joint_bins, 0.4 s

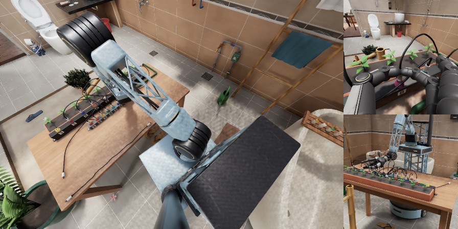R joints -20 49 -9 119 -150 59 -90, 845 60 112, 93 -23 -29, -24 -97 0, 0, tips 0 -14 159, 30 98 175, 0 8 160, -30 98 175. Torso joints 497. Base. Camera -8 163 831, 39 -30 -87, -61 -79 0

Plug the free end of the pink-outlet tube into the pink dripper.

128 133 128 126 128 131 130 0 128 128 128 128 127 129 128 128 128 128 126 129 128 128 128 128
